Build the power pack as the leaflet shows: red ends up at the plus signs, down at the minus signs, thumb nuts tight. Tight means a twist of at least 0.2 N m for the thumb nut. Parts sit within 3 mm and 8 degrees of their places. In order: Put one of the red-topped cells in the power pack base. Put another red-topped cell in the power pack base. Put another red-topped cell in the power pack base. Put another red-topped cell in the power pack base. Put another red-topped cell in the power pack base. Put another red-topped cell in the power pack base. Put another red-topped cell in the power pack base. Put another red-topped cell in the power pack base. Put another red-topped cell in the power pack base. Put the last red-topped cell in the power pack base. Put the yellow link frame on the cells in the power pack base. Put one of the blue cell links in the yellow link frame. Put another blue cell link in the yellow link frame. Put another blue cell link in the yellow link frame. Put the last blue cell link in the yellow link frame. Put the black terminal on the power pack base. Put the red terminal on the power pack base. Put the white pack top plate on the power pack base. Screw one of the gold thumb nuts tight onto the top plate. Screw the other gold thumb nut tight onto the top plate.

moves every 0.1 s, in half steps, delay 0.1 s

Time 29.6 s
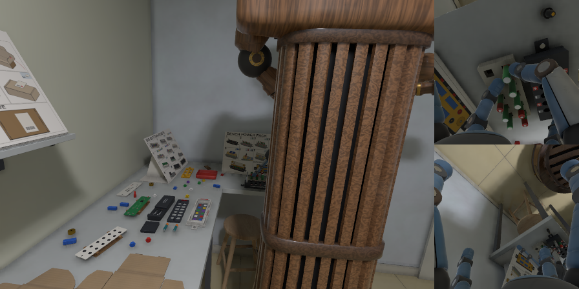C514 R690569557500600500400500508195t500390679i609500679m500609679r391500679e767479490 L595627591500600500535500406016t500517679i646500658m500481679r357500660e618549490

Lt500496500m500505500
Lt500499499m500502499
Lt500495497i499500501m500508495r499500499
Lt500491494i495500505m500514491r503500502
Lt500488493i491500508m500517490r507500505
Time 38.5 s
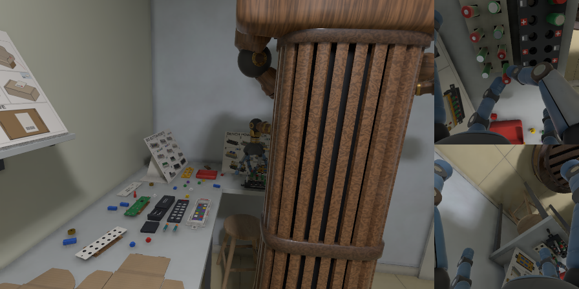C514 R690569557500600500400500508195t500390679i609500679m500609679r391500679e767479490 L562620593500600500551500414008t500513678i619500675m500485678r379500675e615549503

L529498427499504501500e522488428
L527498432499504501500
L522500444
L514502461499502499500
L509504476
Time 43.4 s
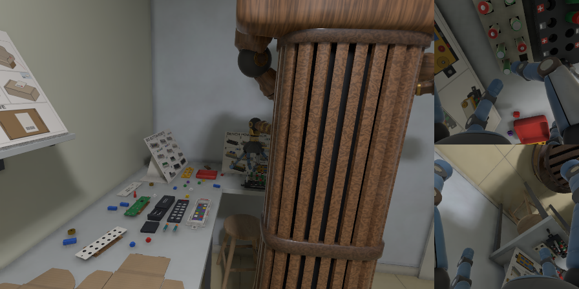C514 R690569556500600500400500508195t500390679i609500679m500609679r391500679e767479490 L562621604500600500536500407025t500523679i646500658m500478679r354500658e610551512

L497528497
L499520499
L499512499
L497504497
hold
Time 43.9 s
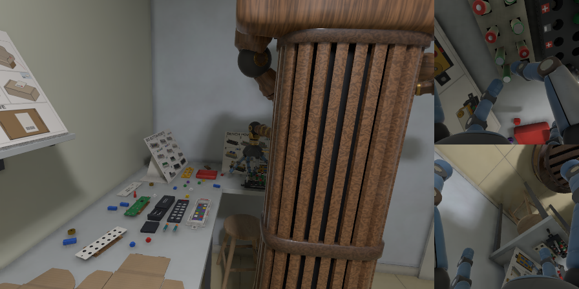C514 R690569557500600500400500508195t500390679i609500679m500609679r391500679e767479490 L562627604500600500536500407025t500523679i646500658m500478679r354500658e609553511

L497500497
Lt500496500m500504500
Lt500494500m500506500
Lt500494500m500506500
Lt500494499m500507499
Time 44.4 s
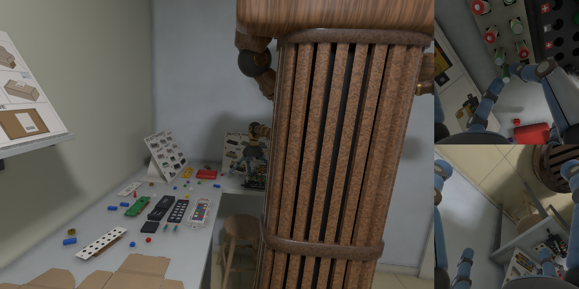C514 R690569557500600500400500508195t500390679i609500679m500609679r391500679e767479490 L562627604500600500536500407017t500518679i646500658m500481680r354500658e609553511

Lt500497499m500504498
Lt500494497i498500502m500510495r502500502
Lt500490494i494500505m500516491r506500505
Lt500488493i490500508m500518490r508500506
Lr508500506
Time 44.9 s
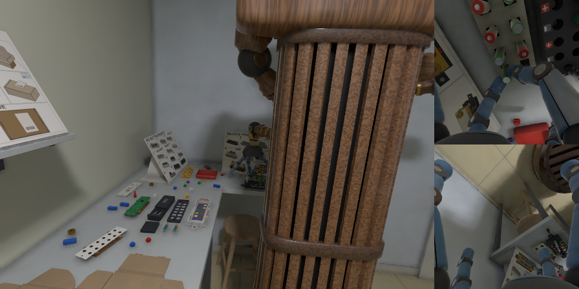C514 R690569557500600500400500508195t500390679i609500679m500609679r391500679e767479490 L562627604500600500536500407009t500514678i642500662m500486678r358500661e609553511

Lt500488493i492500506r508500506
Li492500506r508500505
Li492500505r508500505
L499496499i493500504r508500505e506494503
L499480499i495500503r508500505e509490505
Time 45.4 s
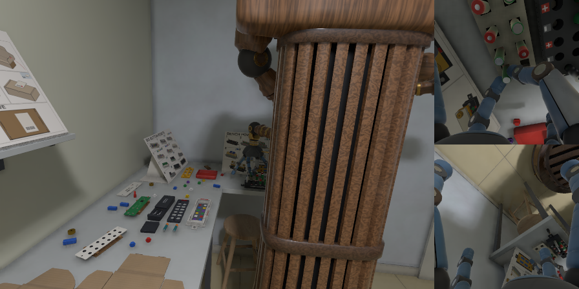C514 R690569557500600500400500508195t500390679i609500679m500609679r391500679e767479490 L562627604500600500536500407008t500514678i630500670m500486679r370500669e609553511

L500464497i494500503r509500505e510488504
L500464492i494500503r508500504e510490501
L499470483500502500500
L501480457i495500502r504500502
L504488430500502500500
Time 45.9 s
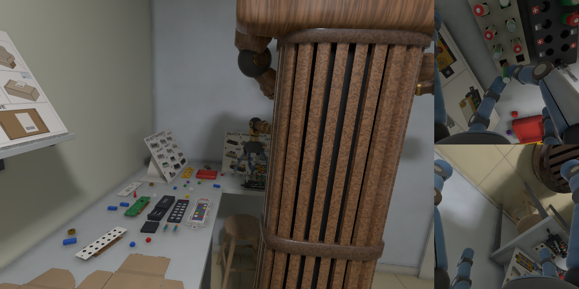C514 R690569557500600500400500508195t500390679i609500679m500609679r391500679e767479490 L562620602500600500535500406008t500514678i621500675m500486679r382500676e611551510

L503494411500504500500i496500502
L506498402e516500414
L506502411497502500500e515496424
L504506428497502500500e510496439
L501510452497502500500e505498462
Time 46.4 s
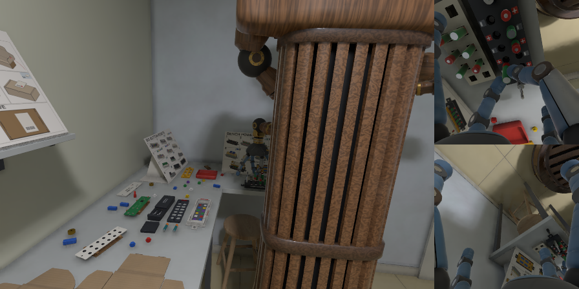C514 R690569556500600500400500508195t500390679i609500679m500609679r391500679e767479490 L564618578500600501533501405008t500514678i616500677m500486679r384500677e615552489

L500512473
L500510489
hold
hold
hold
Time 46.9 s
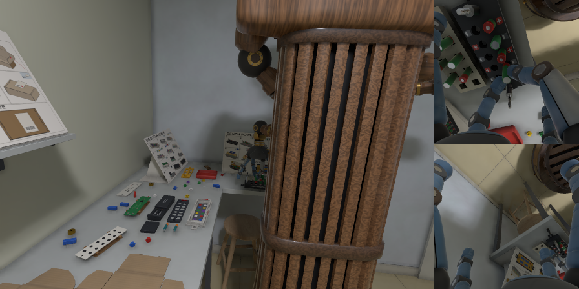C514 R690569557500600500400500508195t500390679i609500679m500609679r391500679e766479490 L565621573500600500532500405008t500514678i616500677m500486679r384500677e616552483

hold
L497500497
L497502497
L497506497
L497508497
L497508497
L499508499
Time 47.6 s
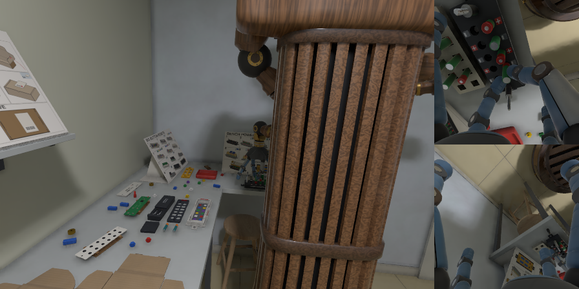C514 R690569557500600500400500508195t500390679i609500679m500609679r391500679e767479490 L564622573500600500532500405008t500514678i616500677m500486679r384500677e615552483

L499508499
L497508497
L497508497
L499508499
L499510499
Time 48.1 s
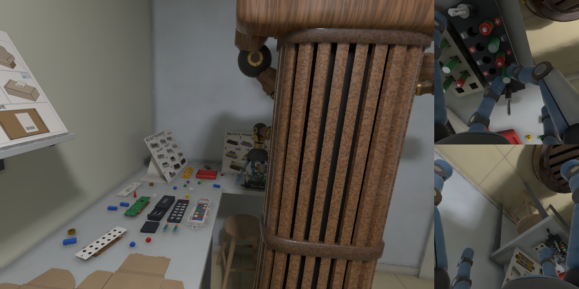C514 R690569557500600500400500508195t500390679i609500679m500609679r391500679e767479490 L564624573500600500532500405008t500514678i616500677m500486679r384500677e615552482

hold
L499502499
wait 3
Lt500494497m500508496
Lt500499500m500501500
Lt500501500m500499500
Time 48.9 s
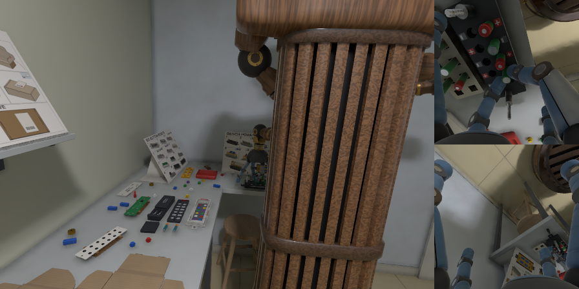C514 R690569557500600500400500508195t500390679i609500679m500609679r391500679e767479490 L565626573500600500532500405009t500514678i616500677m500486679r384500677e615553482

Lt500501499m500499499
Lt500502499m500498499
L499496499t500502500
L499482499t500502500m500498500
L499470501i511500494r489500494
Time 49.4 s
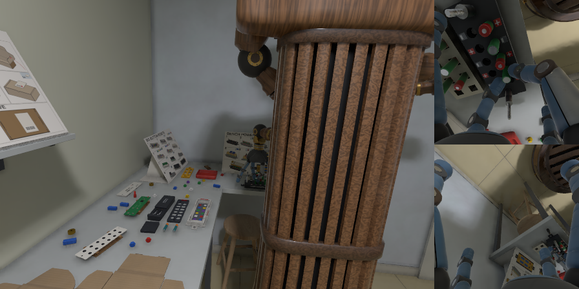C514 R690569557500600500400500508195t500390679i609500679m500609679r391500679e767479490 L565626573500600500532500405014t500517678i616500677m500483678r384500677e615553482

L502468515500494500500i517500491r483500491
L507474534500488500500t500503500i523500486m500497500r477500486
L514484556500484500500t500504500i516500489m500495500r484500489
L517492570500480500500i510500492r490500492
L514498567501480499500i505500496r495500496
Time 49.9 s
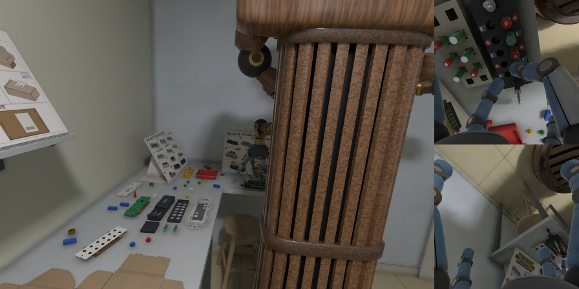C514 R690569556500600500400500508195t500390679i609500679m500609679r391500679e767479490 L566619580500600500539500408021t500521678i639500664m500480678r361500663e617550490

L511504553503484500500
L509508535503490500500i505500496r495500496
L505508518501494499500i503500497r497500497
L500506506
Li503500497r497500497
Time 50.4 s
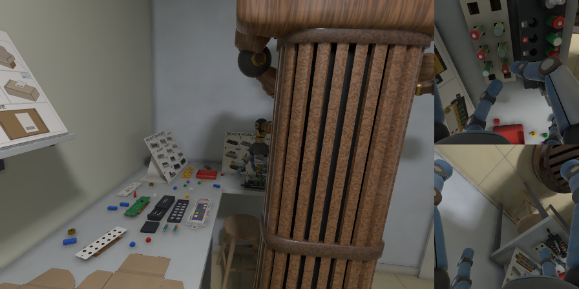C514 R690569557500600500400500508195t500390679i609500679m500609679r391500679e767479490 L570620594500600499551499414026t500522678i644500659m500477679r356500659e618547502

hold
hold
L497512497
L497526497501500501500
L496528499
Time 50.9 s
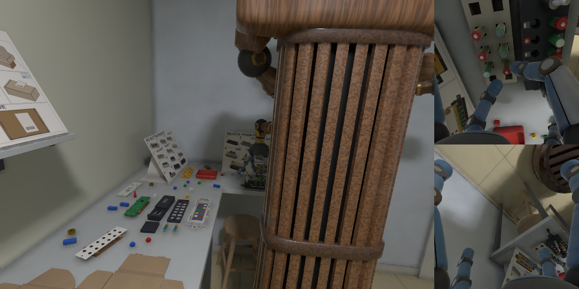C514 R690569557500600500400500508195t500390679i609500679m500609679r391500679e767479490 L570622594500600500551500414026t500522678i643500660m500477679r356500660e617547502

L499520499
L499512499
Lt500498500i503500498m500502500r498500498
Lt500493500m500508500
L499500499t500498500m500501499
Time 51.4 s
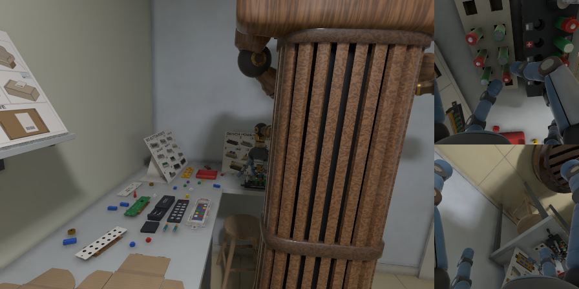C514 R690569557500600500400500508195t500390679i609500679m500609679r391500679e767479490 L569627594500600500551500414025t500522678i644500659m500477679r356500660e616549501

Lt500496498i498500501m500508496r499500499
Lt500497500i501500500m500504500r497500497
Lt500497501m500502502
Lt500500501m500496502
Lt500498498i499500501m500505496r497500497
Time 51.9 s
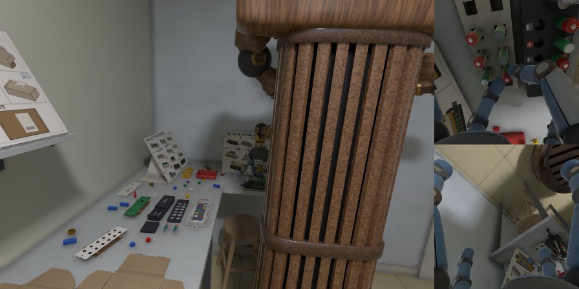C514 R690569557500600500400500508195t500390679i609500679m500609679r391500679e767479490 L569627594500600500551500414012t500516679i646500658m500484679r358500661e616549501

Lt500491495i493500506m500514492r501500500
Lt500488494i492500506m500518491r505500504
Li492500506r506500505
Li492500506r505500504
Lt500489494i492500505r504500502
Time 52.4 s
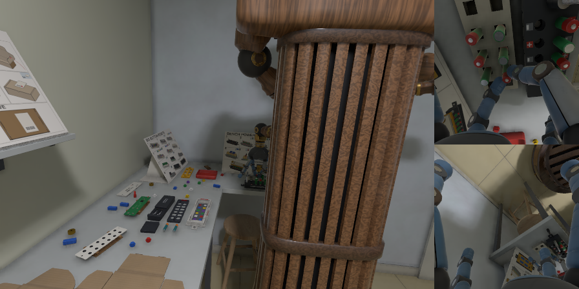C514 R690569557500600500400500508195t500390679i609500679m500609679r391500679e767479490 L569627594500600500551500414009t500514678i638500664m500486678r366500667e616549501

Li492500505r503500502
L497496497i492500505r503500502
L497480497i492500505r506500503
L497464497i492500504r504500502
L494460492500504500500i492500504r503500502
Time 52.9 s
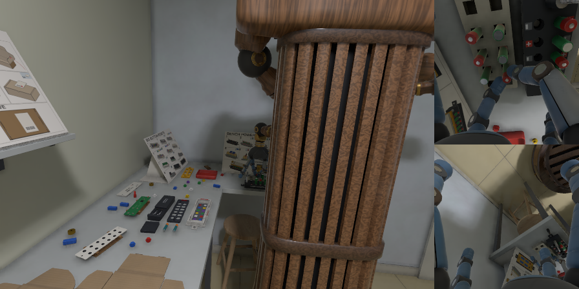C514 R690569557500600500400500508195t500390679i609500679m500609679r391500679e767479490 L569625594500600500551500414008t500514678i626500672m500486678r372500672e616549501

L489468479500512500500i493500504r505500503
L474480454500524500500
L457492431499536499500i497500502r502500501
L454498426499540499500r501500500e475534444
L459504432500538500500e490514455
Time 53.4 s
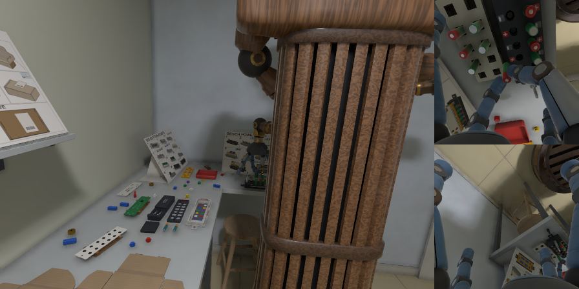C514 R690569557500600500400500508195t500390679i609500679m500609679r391500679e767479490 L564618585500600501535501406008t500514678i617500677m500486678r379500675e615552493

L472510453500526500500e503498476
L483514474497514500500r503500501e507492493
L492510488e506494503
Lr504500501
hold
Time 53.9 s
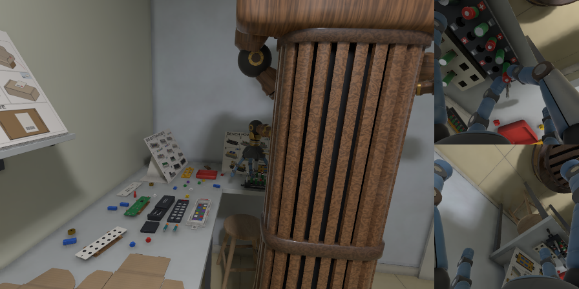C514 R690569557500600500400500508195t500390679i609500679m500609679r391500679e766479490 L558621574500600500515500401008t500514678i616500677m500486678r382500676e614553486

hold
hold
L498500496
L498502496
L499506499
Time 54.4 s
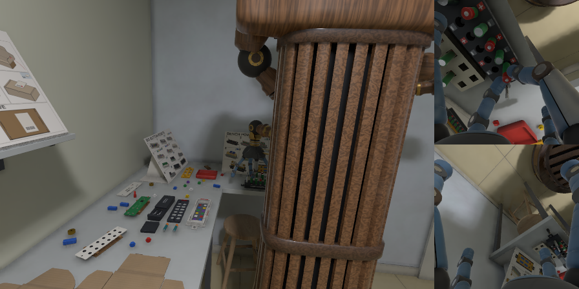C514 R690569556500600500400500508195t500390679i609500679m500609679r391500679e767479490 L558621574500600500515500401008t500514678i616500677m500486678r384500676e614553486

L499508499
L497510497
L497510497
L499510499
L499510499
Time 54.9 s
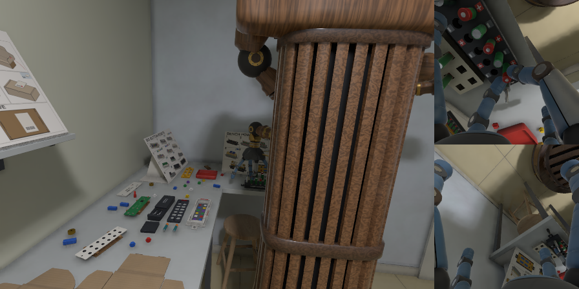C514 R690569557500600500400500508195t500390679i609500679m500609679r391500679e766479490 L558623574500600500515500401008t500514678i616500677m500486678r384500676e614553486

L499510499
L499508499
L499504499
hold
hold
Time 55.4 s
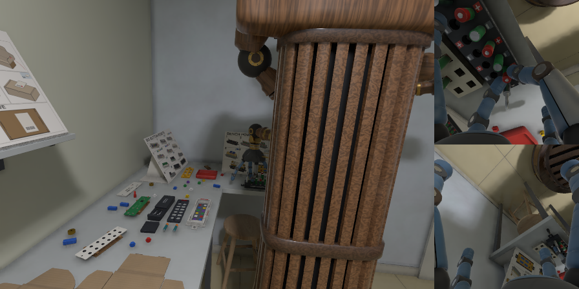C514 R690569557500600500400500508195t500390679i609500679m500609679r391500679e767479490 L558626574500600500515500401008t500514678i616500677m500486678r384500676e613554486

Lt500492495m500511494
Lt500497498m500504498
Lt500501500m500499500
Lt500501500m500499500
Lt500502500m500498500
L497496497
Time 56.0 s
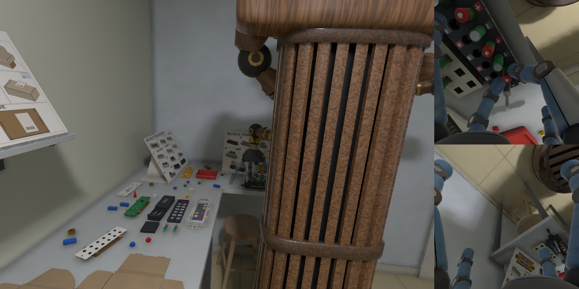C514 R690569557500600500400500508195t500390679i609500679m500609679r391500679e767479490 L558626574500600500515500401013t500516679i616500677m500484678r384500676e613554486

L499482499i502500499r498500499
L503470500500502500500t500501500i509500496r491500496
L513470507500516500500i516500491m500499500r484500492
L525478514500532500500t500503500i517500490m500497500r480500488
L539486525500548500500t500505500i515500490m500495500r483500488e506494508
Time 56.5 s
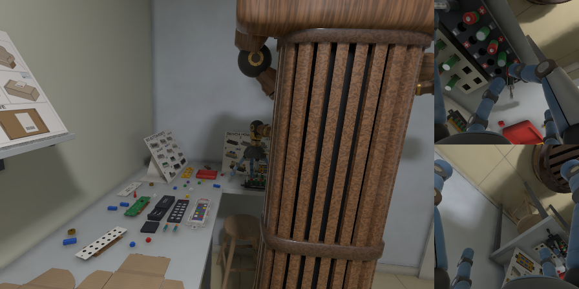C514 R690569556500600500400500508195t500390679i609500679m500609679r391500679e767479490 L560620575500600500507500400016t500518678i627500671m500483678r372500671e614554486

L551492533500558500500i514500490m500495501r487500490e508494512
L557494536500562500500i510500492r492500494e486512506
L555498534501564499500i506500494r495500496e472526504
L554500533501564499500i503500497e471526508
L551502533501562499500e472524513
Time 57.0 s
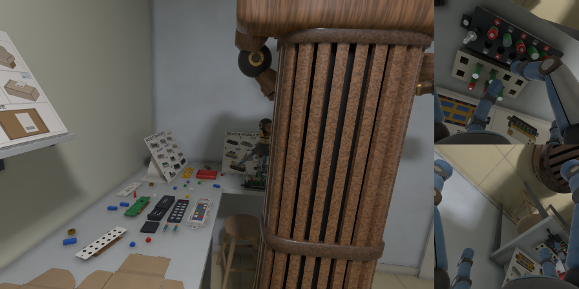C514 R690569557500600500400500508195t500390679i609500679m500609679r391500679e767479490 L575619585499600500452500412025t500523678i644500659m500477679r355500658e611556487

L547502529500554497500e475518515
L539504525500544497500
L528506517501530499500
L516508509501518499500
L506504503501510499500
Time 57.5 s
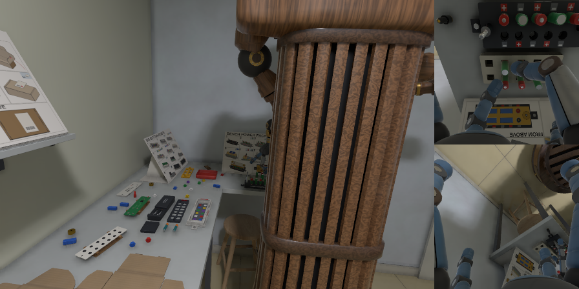C514 R690569557500600500400500508195t500390679i609500679m500609679r391500679e767479490 L586620592499600499420499440025t500523678i646500658m500477679r355500658e604561490

hold
hold
L496514499501498499500
L497526500
L497526500
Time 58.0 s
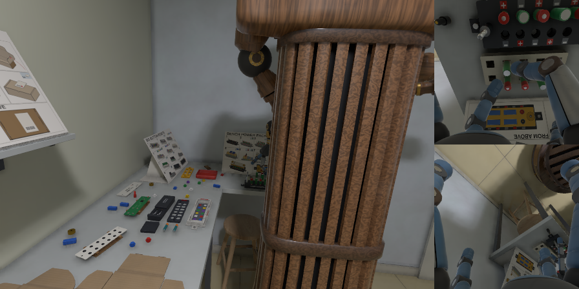C514 R690569556500600500400500508195t500390679i609500679m500609679r391500679e767479490 L586622592500600500419500442025t500523678i646500658m500477679r355500658e603562490

L499520499
L497512497
L497506497t500498501m500503500
Lt500493501m500509500
Lt500497500m500502499
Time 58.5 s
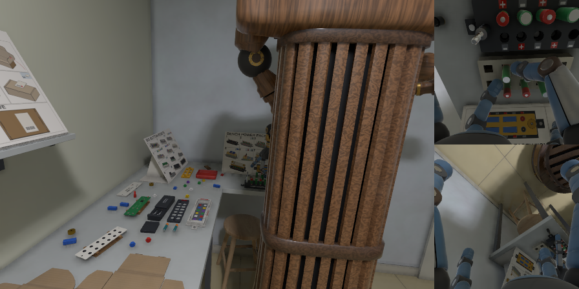C514 R690569557500600500400500508195t500390679i609500679m500609679r391500679e767479490 L586627592500600500419500441023t500521679i646500658m500479679r355500658e602563489

Lt500494497i498500502m500509496r502500502
Lt500495500i501500500m500505500r499500500
Lt500496501m500503501
Lt500500499i500501500m500502498r501500500
Lt500496495i496500503m500510493r504500503
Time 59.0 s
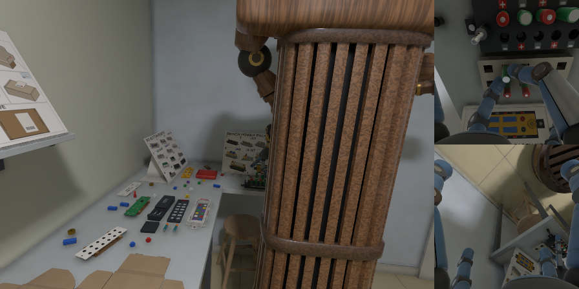C514 R690569557500600500400500508195t500390679i609500679m500609679r391500679e767479490 L586627592500600500419500441011t500515680i646500657m500484680r354500657e602563489

Lt500491493i493500506m500515489r506500505
Lt500490494i492500507m500513492r506500505
Lt500490495i493500505r506500504
Li494500504r505500503
Li495500504r504500502
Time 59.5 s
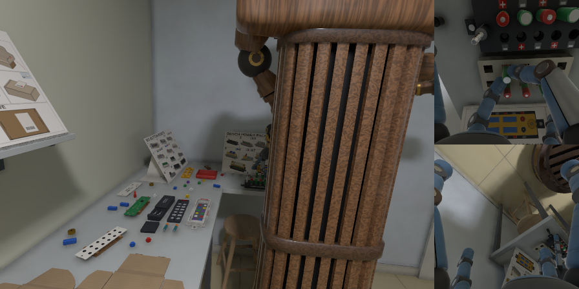C514 R690569557500600500400500508195t500390679i609500679m500609679r391500679e767479490 L586627592500600500419500441009t500515677i633500668m500487676r368500669e602563489

Li493500504r507500504
L499494499r508500505
L499480499r508500505
L498464496i495500503r506500503e514490505
L498462490500506500500i494500503e510492501
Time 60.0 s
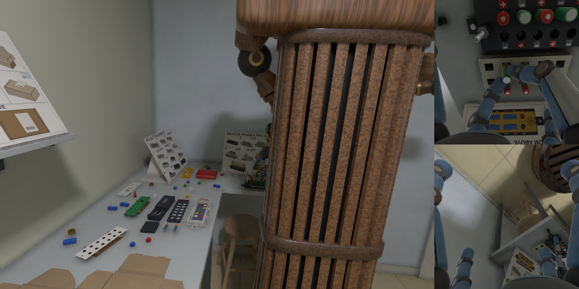C514 R690569557500600500400500508195t500390679i609500679m500609679r391500679e767479490 L586624592500600500419500441009t500515678i625500673m500487677r378500674e602563489

L498468482500516500500e497502492
L494480468500532500500t500490494r503500501e488510475
L492490452500544500500i497500501r504500501e498504460
L491498448500548500500e515490457
L492502452500544500500i497500501e524482462
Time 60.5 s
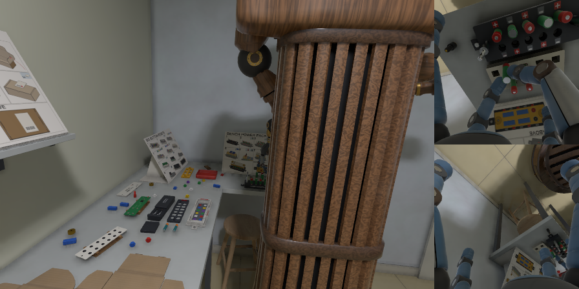C514 R690569557500600500400500508195t500390679i609500679m500609679r391500679e767479490 L585618584500600501406500465009t500515677i618500676m500486677r384500677e602564483

L496510466499530501500e520484475
L496514480499516501500e511490488
L497510492497508500500e507494498
hold
hold
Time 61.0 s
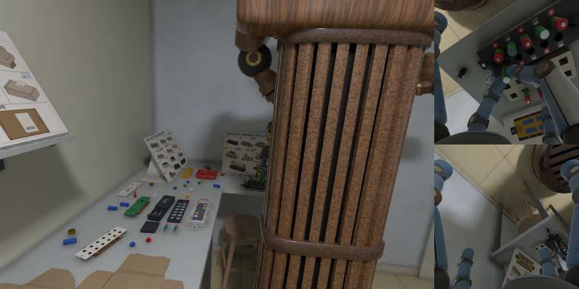C514 R690569557500600500400500508195t500390679i609500679m500609679r391500679e766479490 L585621578500600500401500486009t500515677i616500677m500486677r384500677e606561476

hold
hold
L497498497e508492500
L496500496e517486502
L496504499e520484502
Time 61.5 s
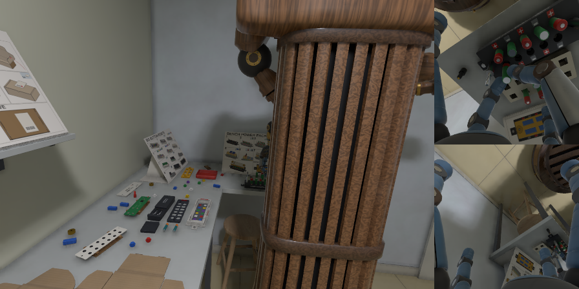C514 R690568556500600500400500508195t500390679i609500679m500609679r391500679e767479490 L584621578500600500401500485009t500515677i616500677m500486677r384500677e606560477

L499506499e521484503
L499508499e520482502
L497508497e520482502
L497508497e519482503
L499508499e519486503
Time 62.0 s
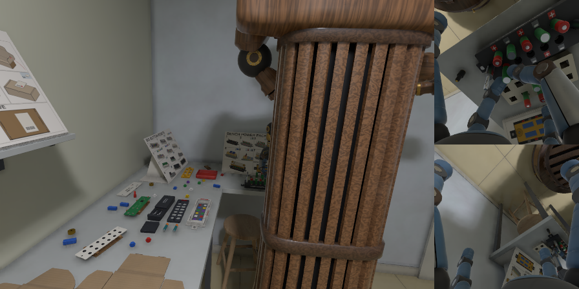C514 R690569557500600500400500508195t500390679i609500679m500609679r391500679e766479490 L584623578500600500401500485009t500515677i616500677m500486677r384500677e612555477

L499510499501500501500e511492502
L499508499
L499508499
L497508497
hold
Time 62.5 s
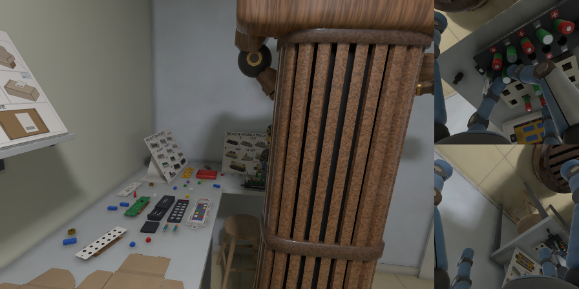C514 R690569557500600500400500508195t500390679i609500679m500609679r391500679e767479490 L584626578500600500401500485009t500515677i616500677m500486677r384500677e614554478

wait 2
Lt500495497m501507496
L499498499500498500500t500499500m500501500
Lt500501500m500499500
Lt500502500m500499500
Lm500499499
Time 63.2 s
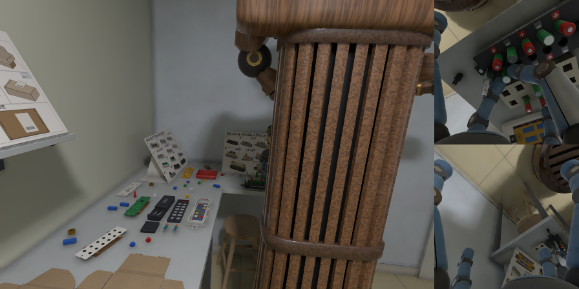C514 R690569557500600500400500508195t500390679i609500679m500609679r391500679e767479490 L584626578500600500401500484011t500516678i616500677m500485677r384500677e614554478

L499496499i502500499m500499500r498500499
L499482499m500499500
L496466504500496500500
L493466523501480499500t500502500i513500493m500498500r488500494
L488474546500464497500t500504501i520500489m500495501r484500491
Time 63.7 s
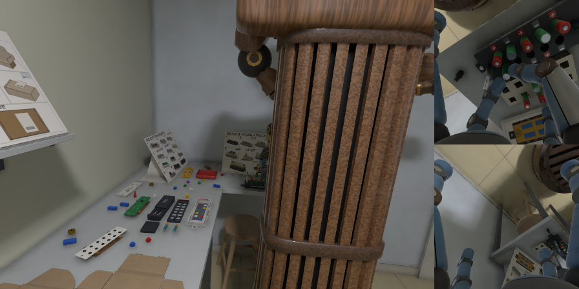C514 R690569556500600500400500508195t500390679i609500679m500609679r391500679e767479490 L584622578500600500401500483014t500517678i617500676m500484677r383500676e615553478

L485486567499450499500t500504501i520500488r480500488
L482494579500442500500t500503501i515500489m500496502r483500489e527458595
L483500572501444501500i509500492r488500491
L486502557501454501500i506500495r494500495
L489506539503468500500i504500497r497500497
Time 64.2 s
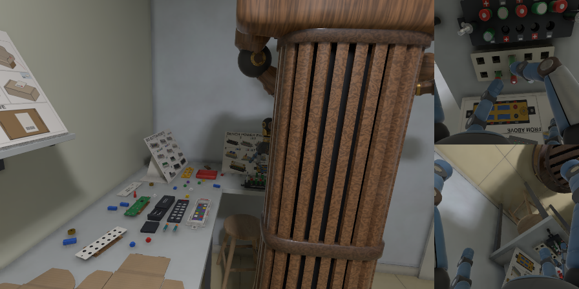C514 R690569557500600500400500508195t500390679i609500679m500609679r391500679e766479490 L580619596500600499419500441024t500522679i642500661m500478679r358500661e621544500

L493506523503480500500
L496506510503490500500r499500499
hold
Li501500499
hold
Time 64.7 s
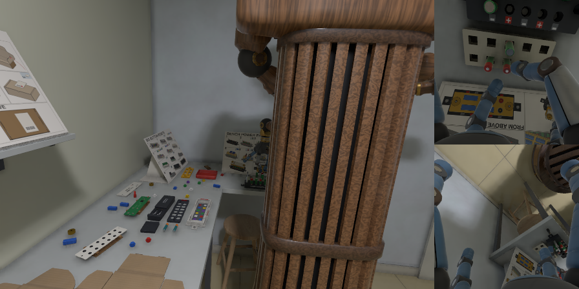C514 R690569556500600500400500508195t500390679i609500679m500609679r391500679e767479490 L579621602500600500431500428025t500522679i645500659m500478679r355500658e621542507

L497500497
L497512497
L497522497i502500498
L497524497
L497518497500500500500
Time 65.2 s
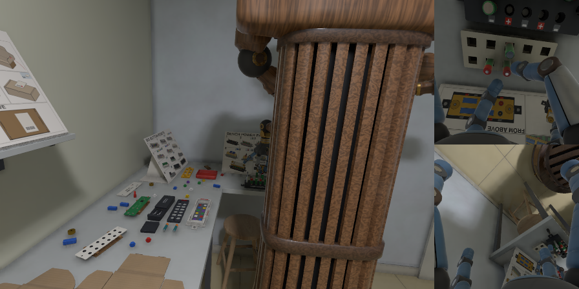C514 R690569557500600500400500508195t500390679i609500679m500609679r391500679e767479490 L579623602500600500431500428025t500522679i644500659m500478679r354500658e620543506

L497512497
hold
Le503494506
Lt500497500i502500498m500503500
L499500499t500495500m500506500
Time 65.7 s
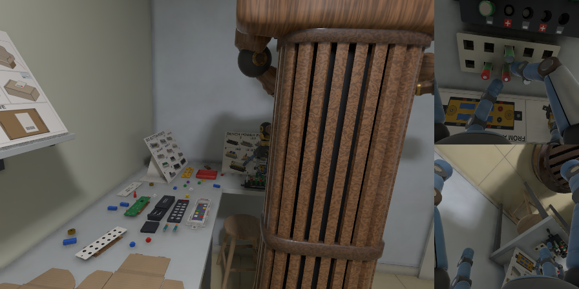C514 R690569557500600500400500508195t500390679i609500679m500609679r391500679e767479490 L579626602500600500431500428025t500522679i644500659m500478679r354500658e619544506

L499500499t500495500
Lt500495500m500506500
Lt500495500m500506500
Lt500497499i502500498m500505498
Lt500494496i499500500m500511493r505500504
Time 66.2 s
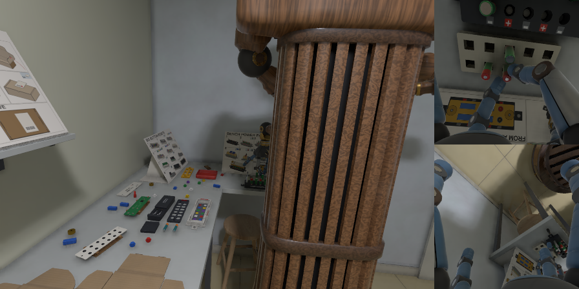C514 R690569557500600500400500508195t500390679i609500679m500609679r391500679e767479490 L579626602500600500431500428011t500515679i643500660m500484680r354500658e619543506

Lt500490493i496500503m500517489r508500506
Lt500489493i493500505r508500506
Lt500489493i494500504r508500506
Li497500502r508500505
Li500500499m500516490r508500505
